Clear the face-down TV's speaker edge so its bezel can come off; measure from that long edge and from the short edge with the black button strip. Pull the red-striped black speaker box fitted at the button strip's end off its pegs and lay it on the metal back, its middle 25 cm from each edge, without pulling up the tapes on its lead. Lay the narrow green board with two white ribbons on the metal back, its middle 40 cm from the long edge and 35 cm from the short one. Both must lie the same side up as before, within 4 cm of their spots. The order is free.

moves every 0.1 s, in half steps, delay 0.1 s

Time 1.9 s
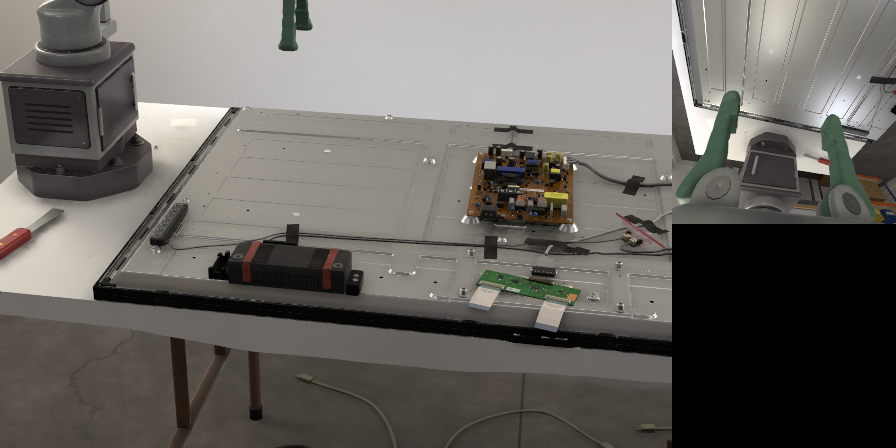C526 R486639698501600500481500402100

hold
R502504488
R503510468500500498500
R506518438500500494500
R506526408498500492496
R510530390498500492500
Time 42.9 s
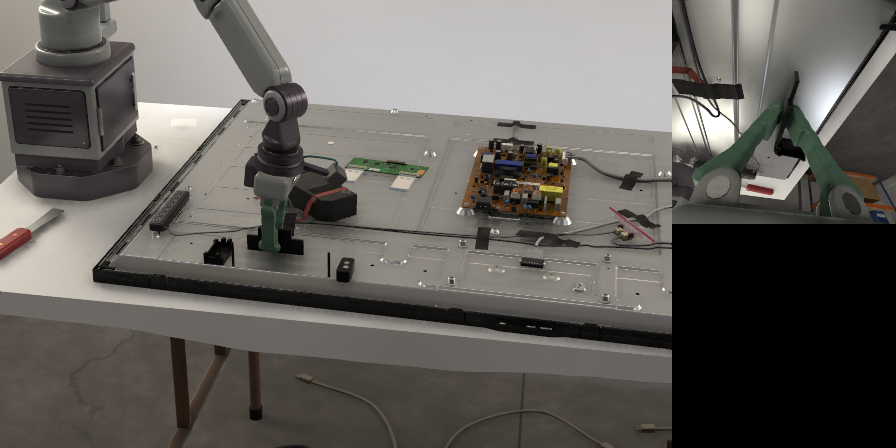C526 R478691611489599505478502403003

R514492457494498494500
R512492457494498494500
R512492457494498496500
R512492461494498496500
R511492466
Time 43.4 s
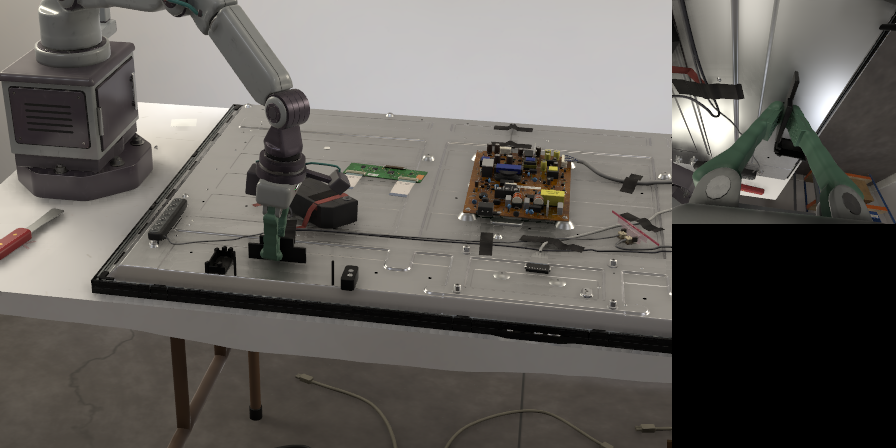C526 R479691605489599504480502402003

R509492470
R509492476496500496500
R507492480
R507492478
R507492480494500496500
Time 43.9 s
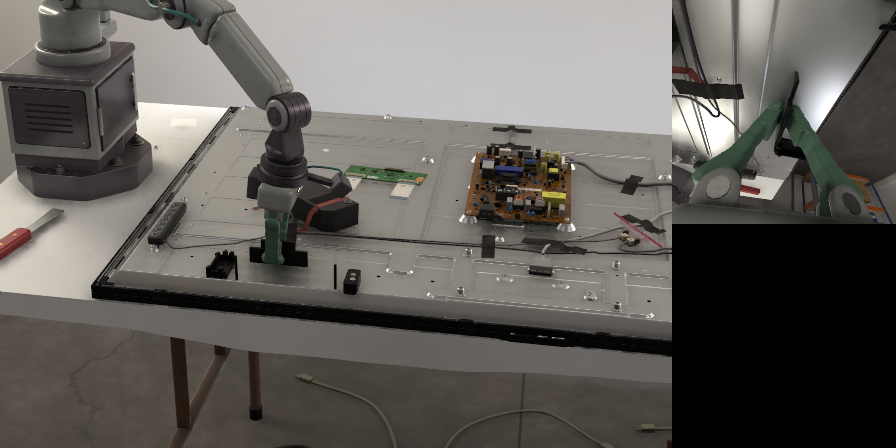C526 R479691603489599505480502402003

R507492484494500496530
hold
R504496492
hold
hold
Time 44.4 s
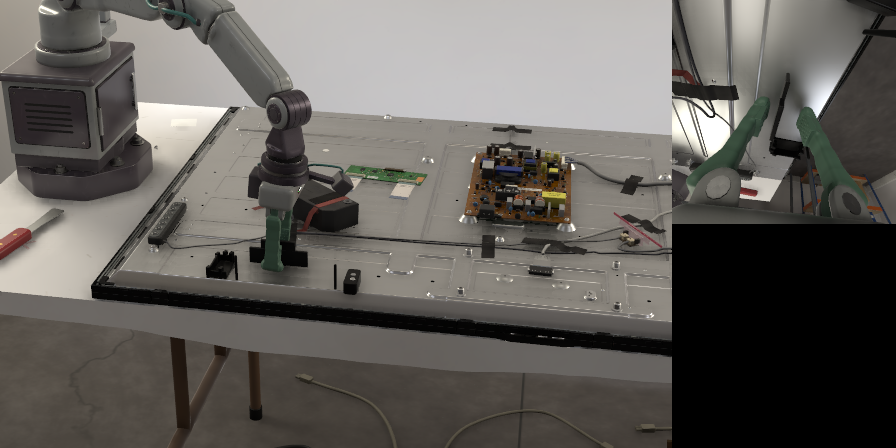C526 R480690601491600502481500402036

hold
R500482502
R500460502500500500510
R498440502
R494426502500500500534
R488416502
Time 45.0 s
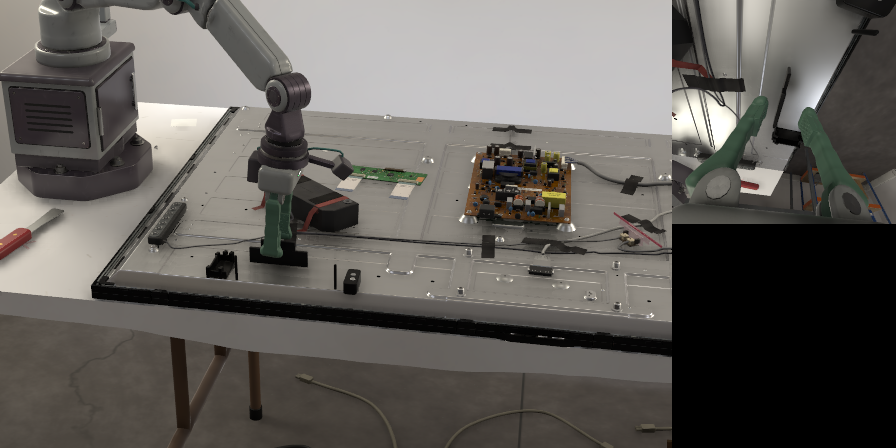C526 R480681602491600502481500402050

R482416503500500500523
R484434503
R490456502
R494480502
R498494500
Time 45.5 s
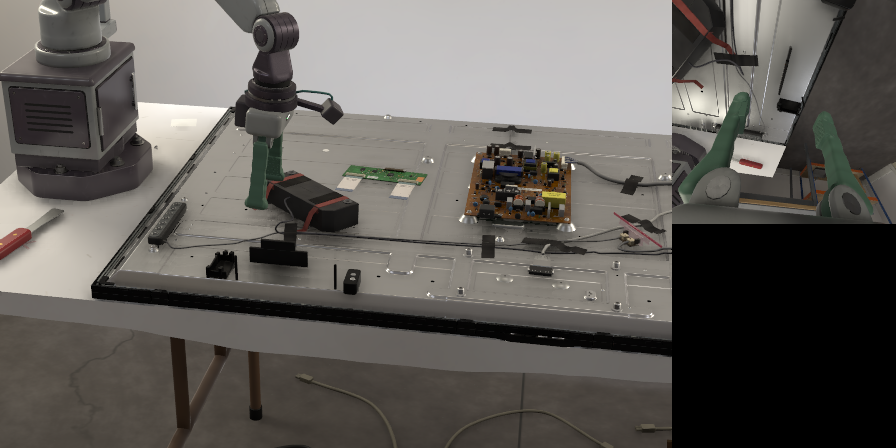C526 R477663602491600501481500402080

R500500500
hold
hold
hold
hold
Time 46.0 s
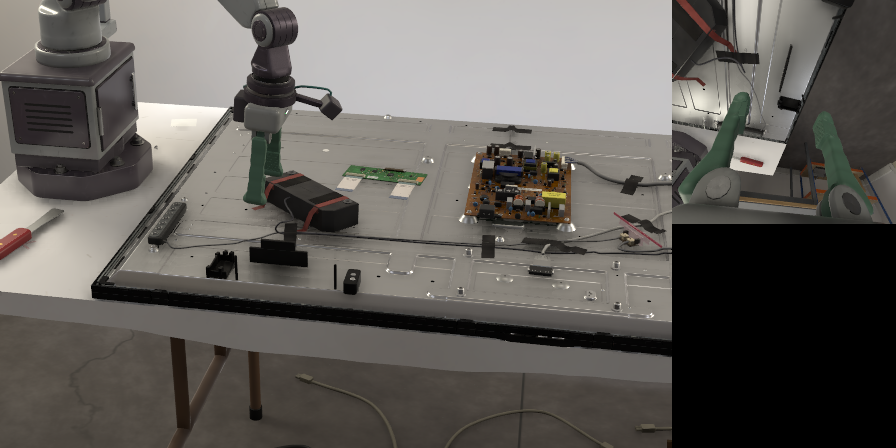C526 R477663602491600502481500402080

hold
hold
hold
hold
hold
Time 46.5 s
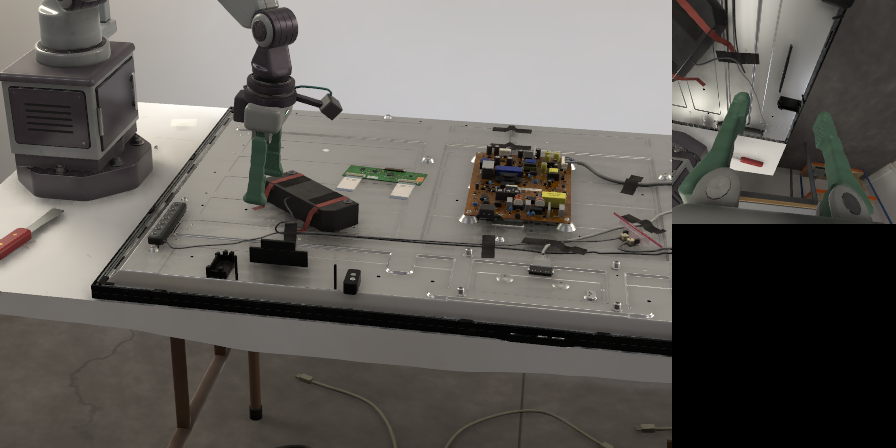C526 R477663602491600502481500402080

done
